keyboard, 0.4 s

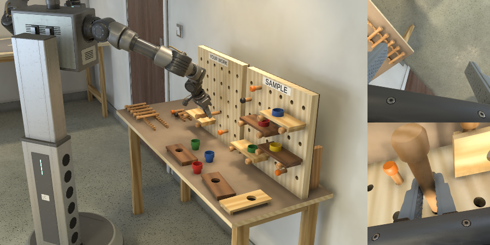R 127 915 2342, 39 90 19, -44 0 90, 18. L -589 487 2601, 0 100 0, -93 0 38, 110. Base. Camera 1076, 0 38 93, 100 1 0

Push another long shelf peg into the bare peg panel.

R> d4 w1 x18
